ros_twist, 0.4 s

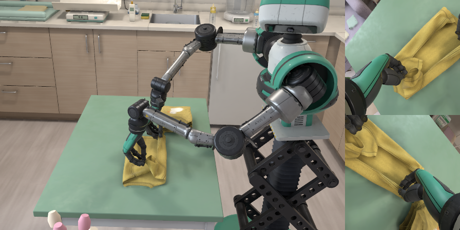R 497 -71 39, -46 0 -89, 89 6 -46, 0, tips 17 44 122, 20 58 126, 4 55 125, -12 50 122, -27 52 109. L 543 136 57, -52 1 -85, -84 14 52, 0, tips 14 -51 120, 23 -54 125, 4 -53 124, -12 -50 122, -28 -52 109. Base. Camera 439 1315 850, 0 -89 -46, -100 -2 3

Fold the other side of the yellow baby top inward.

right_twist: {linear: {x: 0.003, y: -0.001, z: -0.011}, angular: {x: 0.01, y: 0.14, z: 0.00}}
right_gripper: {position: 0.000}
right_thumb: {thumb_x: 0.000, thumb_y: 0.000, thumb_z: 0.000}
right_index: {index_x: 0.000, index_y: 0.000, index_z: 0.000}
right_middle: {middle_x: 0.000, middle_y: 0.000, middle_z: 0.000}
right_ring: {ring_x: 0.000, ring_y: 0.000, ring_z: 0.000}
right_little: {little_x: 0.000, little_y: 0.000, little_z: 0.000}
left_twist: {linear: {x: 0.008, y: -0.001, z: -0.026}, angular: {x: -0.01, y: 0.12, z: 0.00}}
left_gripper: {position: 0.000}
left_thumb: {thumb_x: 0.000, thumb_y: 0.000, thumb_z: 0.000}
left_index: {index_x: 0.000, index_y: 0.000, index_z: 0.000}
left_middle: {middle_x: 0.000, middle_y: 0.000, middle_z: 0.000}
left_ring: {ring_x: 0.000, ring_y: 0.000, ring_z: 0.000}
left_little: {little_x: 0.000, little_y: 0.000, little_z: 0.000}
cmd_vel: {linear: {x: 0.000, y: 0.000}, angular: {z: 0.000}}
